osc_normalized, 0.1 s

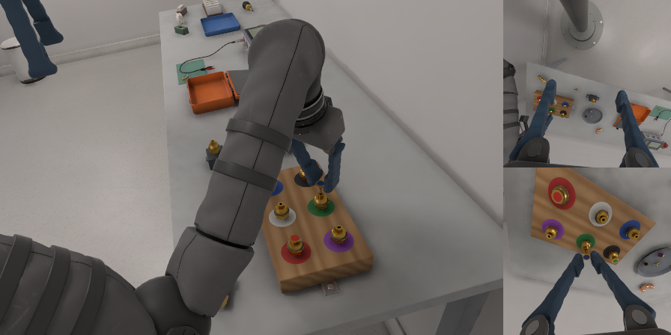R 582 -334 99, 26 1 -97, -6 100 -1, 15. L 340 -20 351, 0 0 -100, 41 91 0, 124. Camera 210 -630 522, 47 62 -63, 72 -68 -13

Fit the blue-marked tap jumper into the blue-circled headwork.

[-0.005, 0.032, 0.022, 0.000, 0.000, 0.000, 1.00, 0.000, 0.000, 0.000, 0.000, 0.000, 0.000, -1.00]
